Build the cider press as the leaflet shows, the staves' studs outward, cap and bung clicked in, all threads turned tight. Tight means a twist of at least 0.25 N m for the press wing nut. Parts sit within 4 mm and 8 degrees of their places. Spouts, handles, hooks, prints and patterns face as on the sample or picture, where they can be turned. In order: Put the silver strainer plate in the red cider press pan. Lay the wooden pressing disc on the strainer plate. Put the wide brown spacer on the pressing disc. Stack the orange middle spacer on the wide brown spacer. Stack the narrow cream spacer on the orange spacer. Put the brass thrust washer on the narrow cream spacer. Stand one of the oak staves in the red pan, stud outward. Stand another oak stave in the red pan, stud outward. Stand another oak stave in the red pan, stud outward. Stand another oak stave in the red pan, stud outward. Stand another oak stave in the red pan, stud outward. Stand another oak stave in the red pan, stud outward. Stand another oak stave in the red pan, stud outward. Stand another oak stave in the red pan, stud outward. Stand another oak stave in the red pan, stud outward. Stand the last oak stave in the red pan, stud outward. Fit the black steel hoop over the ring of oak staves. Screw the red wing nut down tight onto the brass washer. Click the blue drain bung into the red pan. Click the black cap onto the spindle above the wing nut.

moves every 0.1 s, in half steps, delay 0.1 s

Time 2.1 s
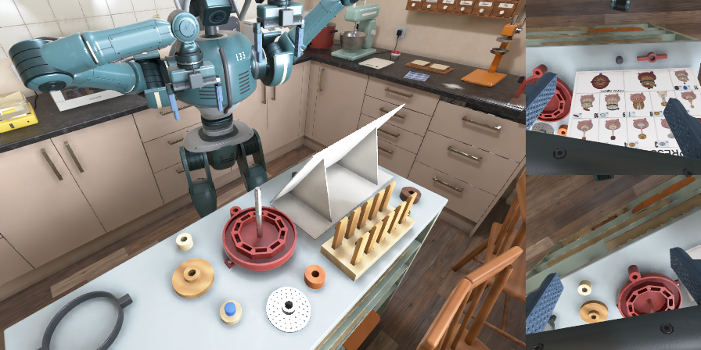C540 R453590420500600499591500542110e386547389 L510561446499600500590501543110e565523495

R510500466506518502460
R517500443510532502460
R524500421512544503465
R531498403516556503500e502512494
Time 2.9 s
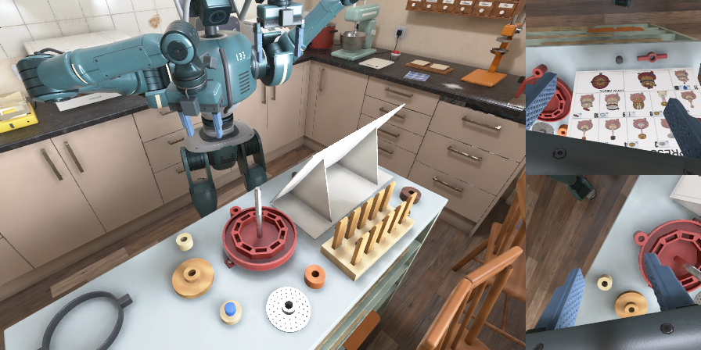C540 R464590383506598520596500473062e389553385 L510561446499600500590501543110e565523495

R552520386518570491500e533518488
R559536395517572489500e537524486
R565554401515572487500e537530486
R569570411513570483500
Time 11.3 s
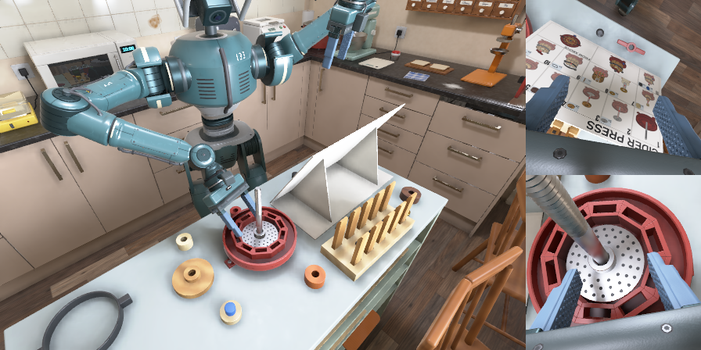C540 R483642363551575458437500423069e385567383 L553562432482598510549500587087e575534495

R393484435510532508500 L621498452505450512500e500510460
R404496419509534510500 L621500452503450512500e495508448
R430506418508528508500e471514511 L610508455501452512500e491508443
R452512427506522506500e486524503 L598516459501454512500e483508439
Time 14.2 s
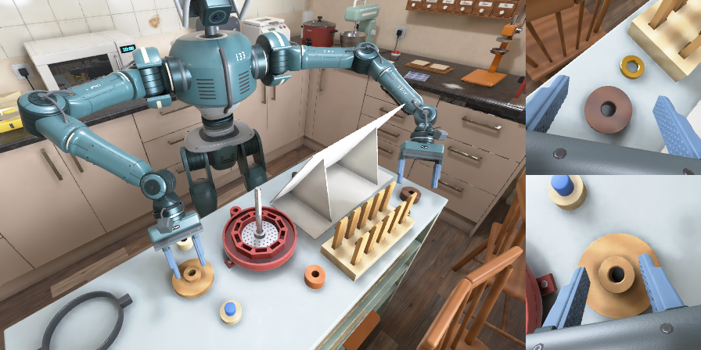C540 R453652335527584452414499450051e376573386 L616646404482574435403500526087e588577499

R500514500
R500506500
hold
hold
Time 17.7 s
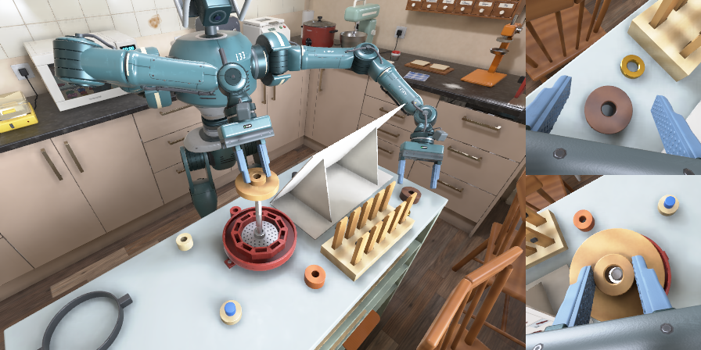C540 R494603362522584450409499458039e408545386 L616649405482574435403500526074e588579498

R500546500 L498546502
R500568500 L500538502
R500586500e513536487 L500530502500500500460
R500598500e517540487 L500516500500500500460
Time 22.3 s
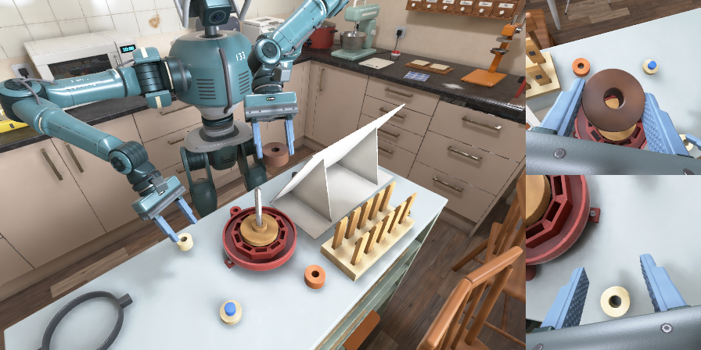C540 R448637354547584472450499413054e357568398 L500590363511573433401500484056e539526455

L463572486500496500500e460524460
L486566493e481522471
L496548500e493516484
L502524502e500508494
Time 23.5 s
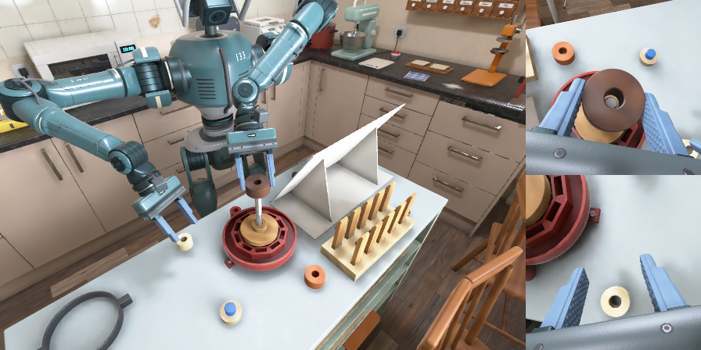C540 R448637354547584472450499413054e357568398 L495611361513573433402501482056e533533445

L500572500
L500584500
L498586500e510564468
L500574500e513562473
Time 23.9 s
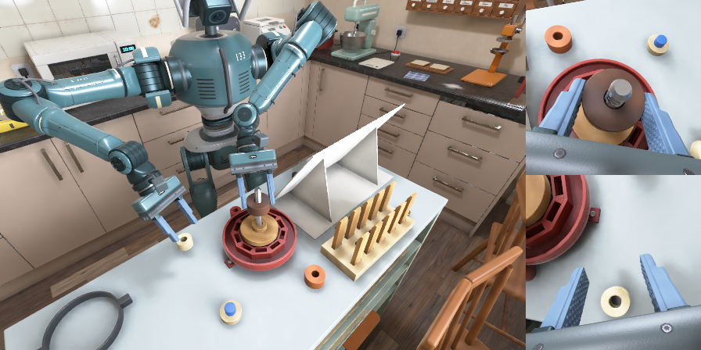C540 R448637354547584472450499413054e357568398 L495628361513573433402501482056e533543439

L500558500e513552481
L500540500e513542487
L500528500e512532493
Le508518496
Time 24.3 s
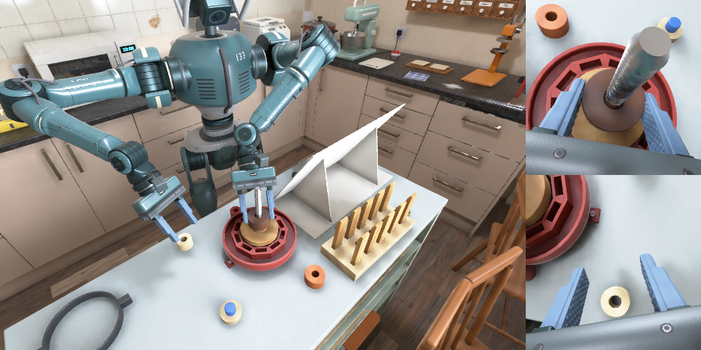C540 R448637354547584472450499413054e357568398 L495638361513573433402501482056e536553436

L500504500
hold
hold
R486496503504500506500 L498500500500500500515
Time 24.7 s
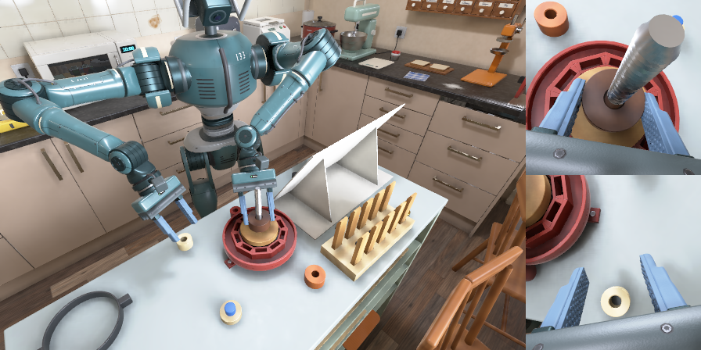C540 R448637354547584472450499413054e357568398 L495638361513573433402500482056e536554436

R466492504507500512500
R442486507511500519500 L500500500
R425482510515500525500 L500498502
R417480514517500529500 L500488510
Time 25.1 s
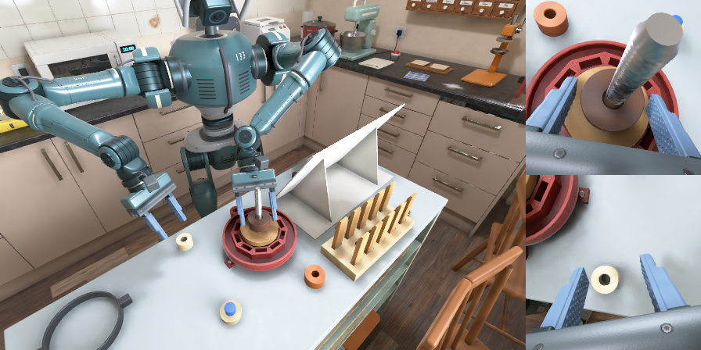C540 R439635355537590477450499414054e354568401 L495638361513573433402500482071e536554435

R421480514515500527500 L495476522
R439484509511500521500 L490462540
R458488506507500514500 L483452555e505452522
R480494503506500508500 L473446569e499444526
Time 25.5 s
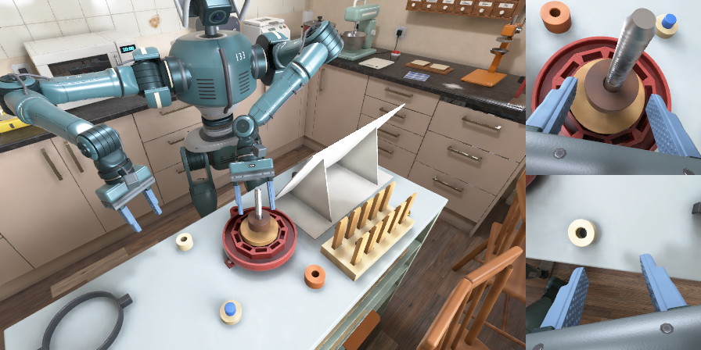C540 R424631358521597487450499413054e350568406 L492630369512573432402500482071e538547439

R494500502502500504500 L464444578e495446526
L464448578e493452526
R500500500 L469456569e491458522
L476468549e491470516
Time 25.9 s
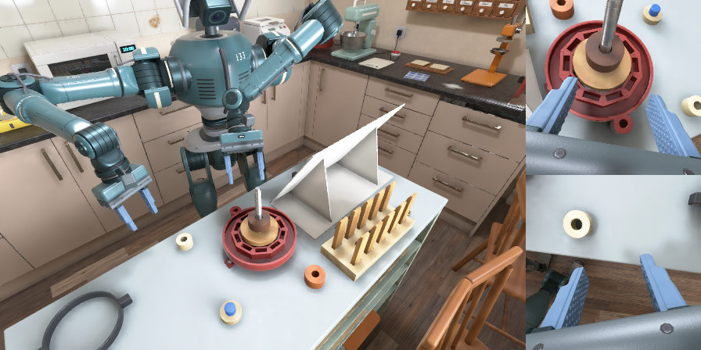C540 R423631358519597488450499413054e350568405 L485619386512573432402500482071e536536444

L484480531e494482510
L493492516e498492506
Le500496502
hold
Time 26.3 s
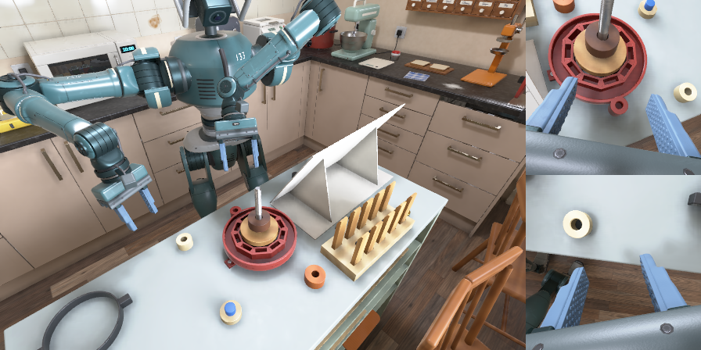C540 R423631358519597488450499413054e350568405 L483616390512573433402500482071e535534446

hold
B500500501
B499505510
B498512527
B497521544
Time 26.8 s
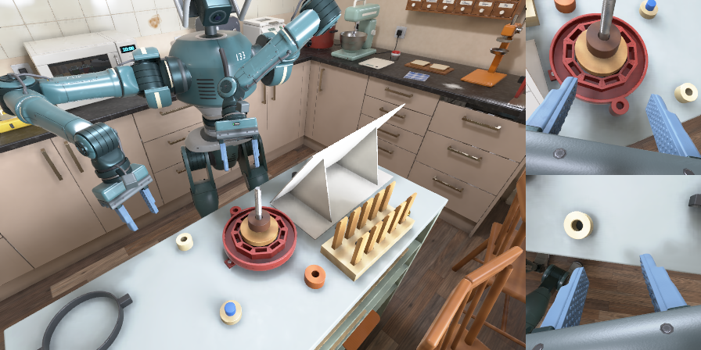C540 R426631358520597488452499412054e355568403 L485616391514573433402501480071e539534450

L504500502500500502500 B496526555
B495528559
B495526556
L498498500 B496522546
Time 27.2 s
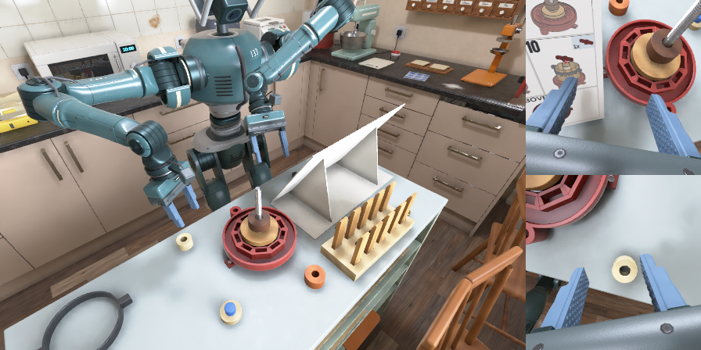C540 R458631362521597491467499406054e381568395 L511616404524573436407500464071e554534472

B497514530
B499505512
L496500498
hold
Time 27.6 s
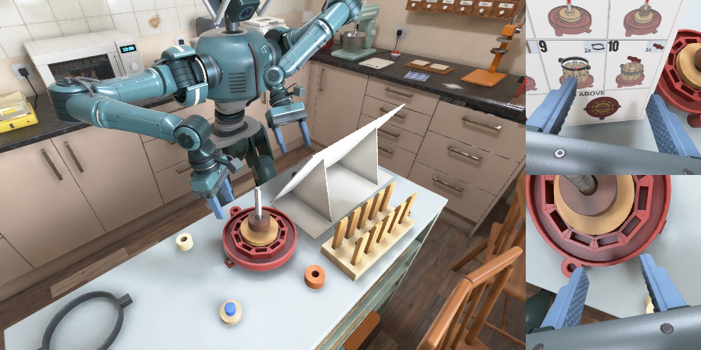C540 R472630366521597493474499403054e389568393 L522616412529573438410499457071e558534479

hold
hold
hold
hold
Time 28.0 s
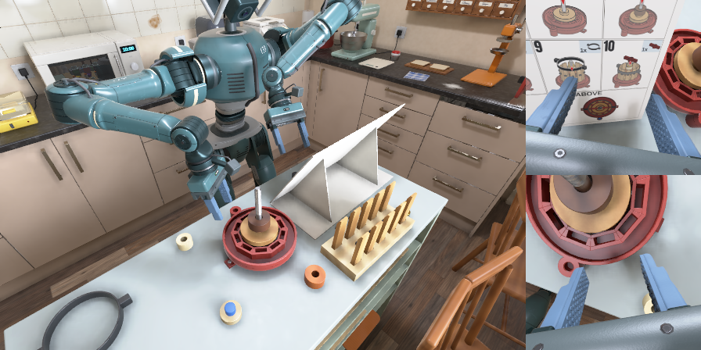C540 R472631366521597493474499404054e389568393 L521616412529573438409500458071e558534479

R509500482500498498526
R522500463498496494500
R539500440499492490500
R554500421497490488500
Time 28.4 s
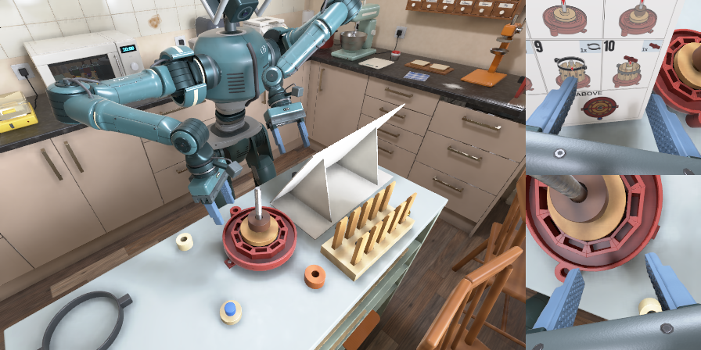C540 R475631360524597493476499403072e393567390 L521616412529573438409500457071e558534479

R571498409497488486500
R585500410497488484500e586494466
R602504423497488482500e596502469
R613512440497486482500e606518471
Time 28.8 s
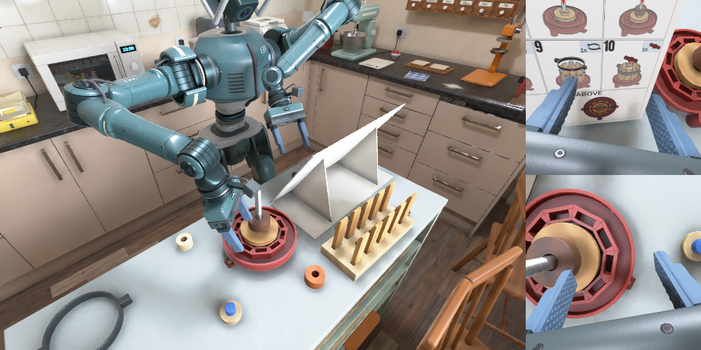C540 R490631342535593494484500401080e411566383 L521616412529573438409500457071e558534479

R620530462497486482500e603532479
R617546480497488482500e601542485
R607552491497488482500
R592552501499490484500
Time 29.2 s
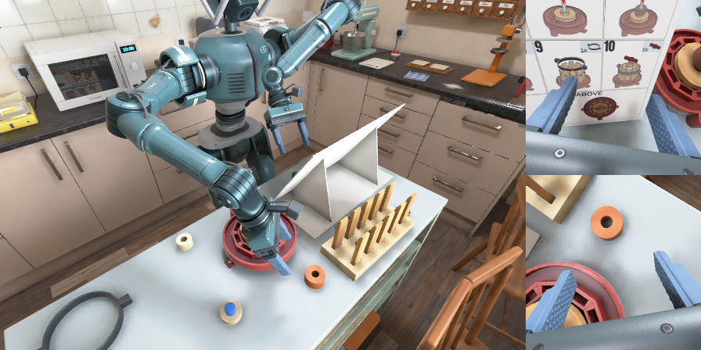C540 R515638334547588497494500400080e433574380 L522616412529573438409500457071e558534479

R566542503499492488500
R542528504
R520512501500498496500
R508504500
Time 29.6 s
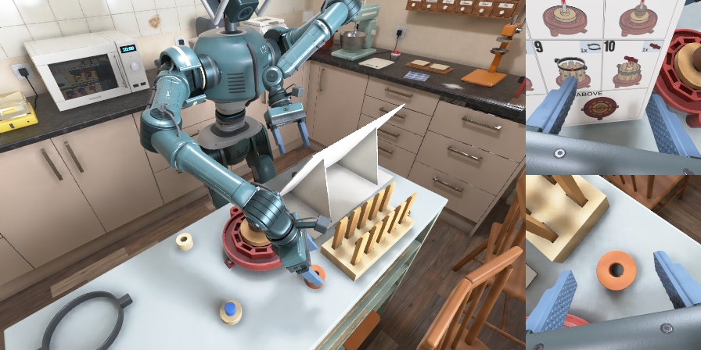C540 R528646335553585499500499400080e442581381 L521616412529573438409500458071e558534479

R500502500
hold
hold
hold
hold
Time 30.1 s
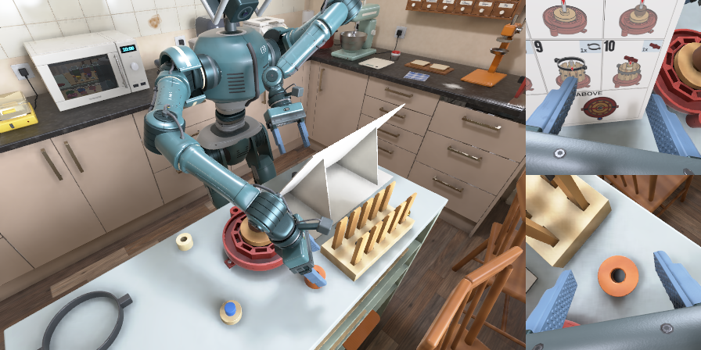C540 R528646335554584500500500400080e442581381 L521616412529573438409500458071e558534479

R498498498
hold
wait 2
R500518502500500500482
R500536502
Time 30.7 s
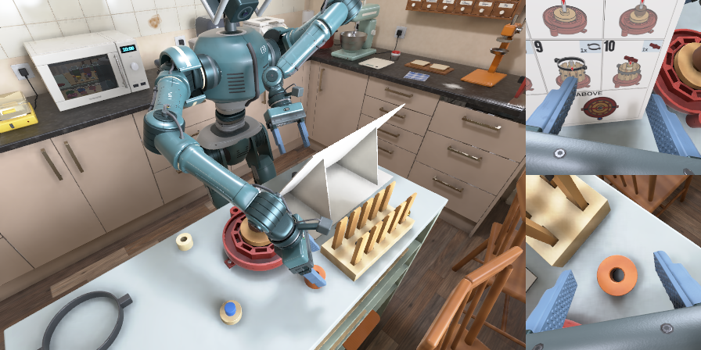C540 R528646334554584499500499400080e442582381 L521616412529573438409500458071e558534479

R502546502
R502544500
R500538500
R500530500
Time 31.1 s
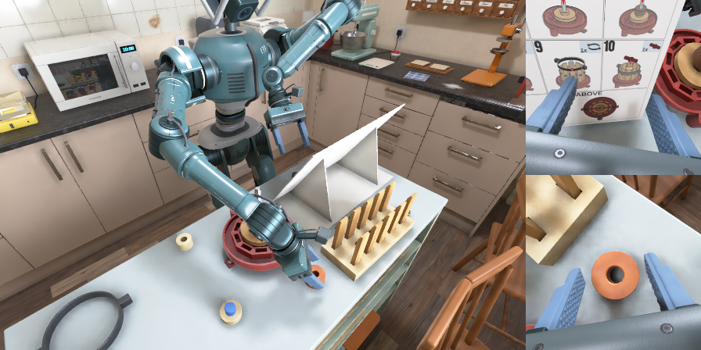C540 R528655335554584500500500400062e444587381 L521616412529573438409500458071e558534479

R500516500
R500504500
hold
hold
R500500500500500500460
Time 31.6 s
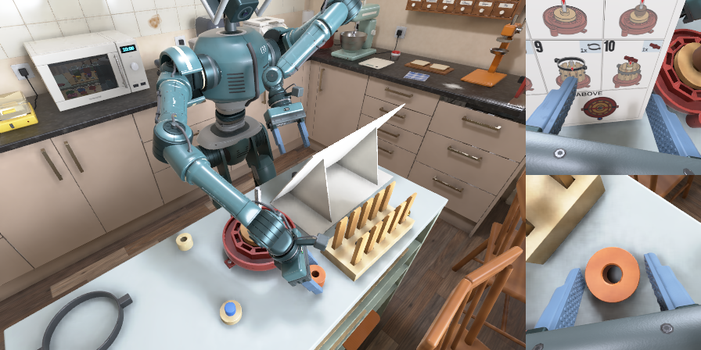C540 R528658335554584500500500400062e444589382 L521616412529573438409500458071e558534479

R500500500500500500460
R500500500500500500460
R500500500500500500490
R500498500500500500490
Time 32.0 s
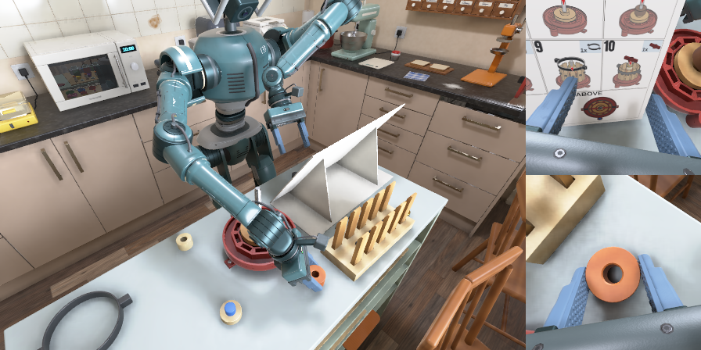C540 R528658335554584500500500400050e444589382 L521616412529573438409500458071e558534479

R500482502500500500490
R496462504
R486436509
R477416519500502500500
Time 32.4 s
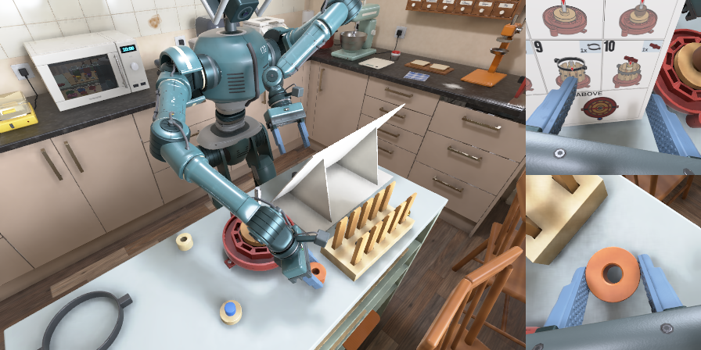C540 R527653335554584499500499400050e440583380 L522616412529573438409500458071e558534479

R471400525500504500500
R467392528e436428501
R464388530502502500500
R462388530502504500500
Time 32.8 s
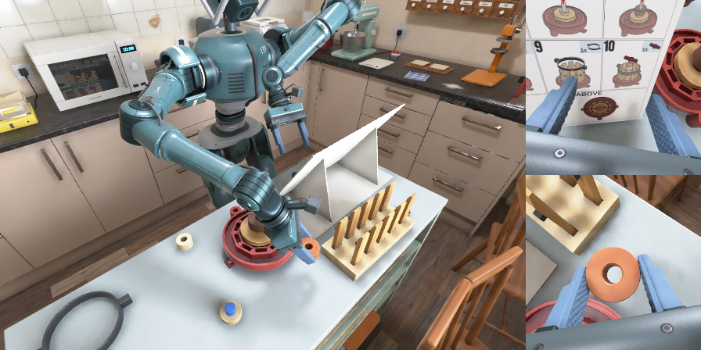C540 R522634340554584498498499400050e430572380 L521616412529573438409500458071e558534479

R456394534
R448400541500504502500
R435418555500504502500
R427440562502504500500
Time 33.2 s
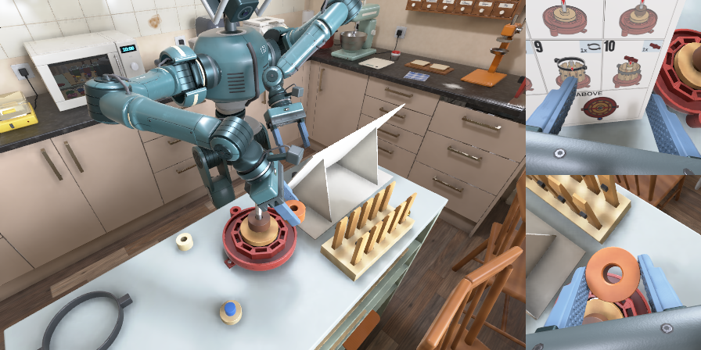C540 R511609349554584496494499400050e411560384 L522616412529573438409500458071e558534479

R427470560e416498530
R435492553500502500500
R458508536
R477516519
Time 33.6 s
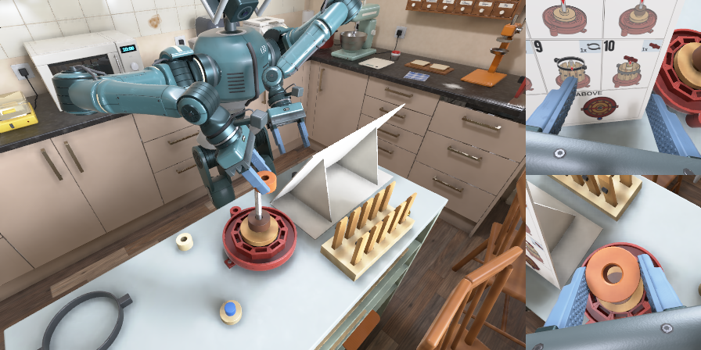C540 R497603361555584494491499400050e395562390 L521616412529573438409500458071e558534479

R492514508
hold
hold
hold
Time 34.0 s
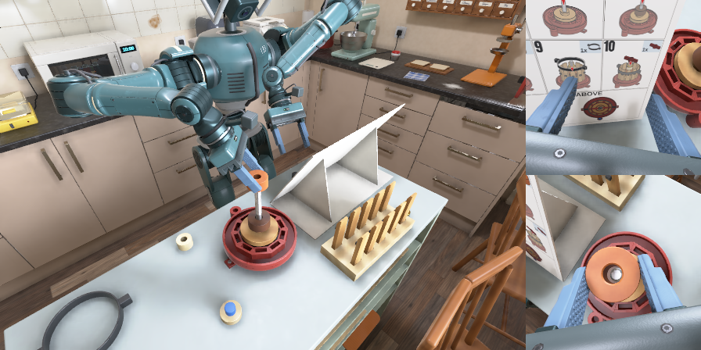C540 R495605363554584495491499400050e394563391 L521616412529573438409500458071e558534479

R500512500
R500524500
R498534500
R500542500
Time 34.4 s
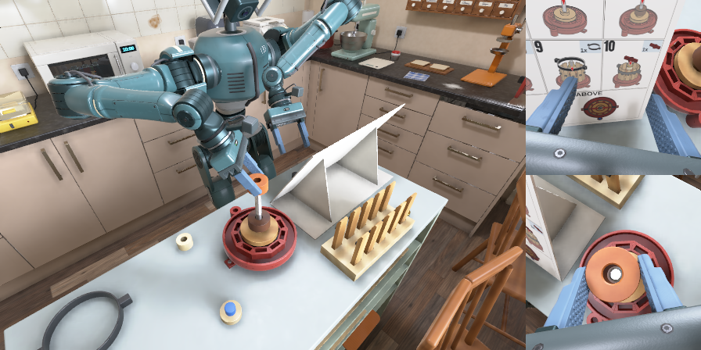C540 R495609363554584495492499400050e394564390 L521616412529573438409500458071e558534479

R500562500
R500578500
R500578500
R500566500
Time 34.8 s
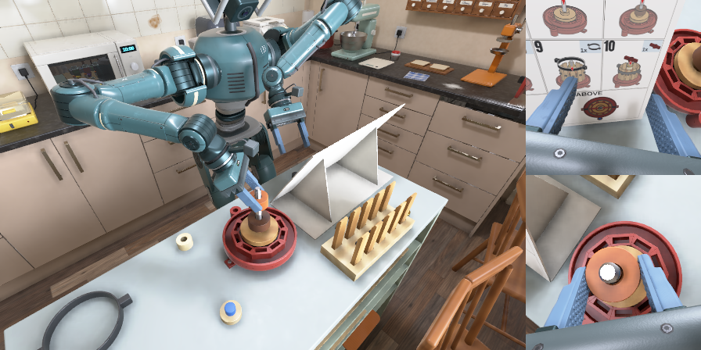C540 R495625363554584495492499400050e394568389 L521616412529573438409500458071e558534479

R500546500
R500530500e504498498
R500514500e506494498
Re500498500
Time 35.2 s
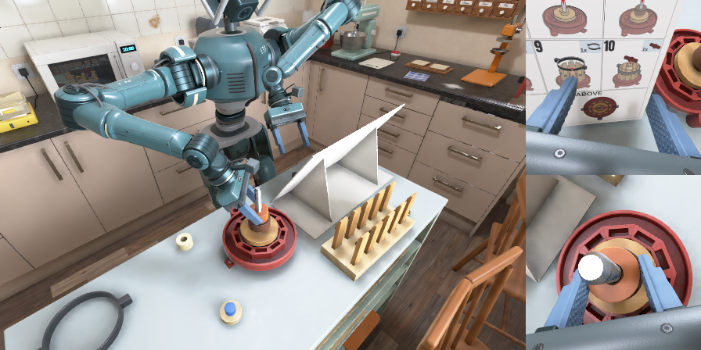C540 R495632363554584495492499400050e395569389 L521616412529573438409500458071e558534479

hold
hold
R500500500500500500514
hold
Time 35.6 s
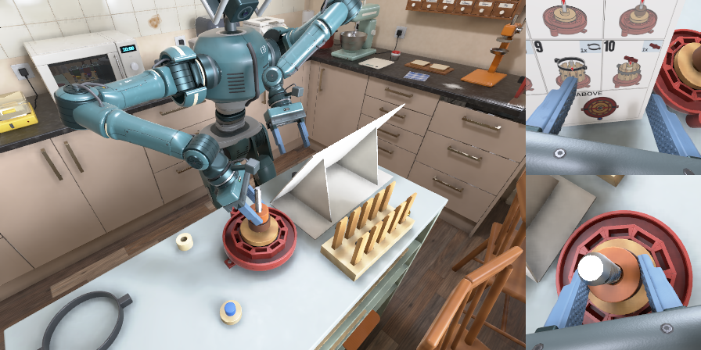C540 R495632363554584495492499400050e395569389 L522616412529573438409500457071e558534479

hold
hold
R498498500
R490488501
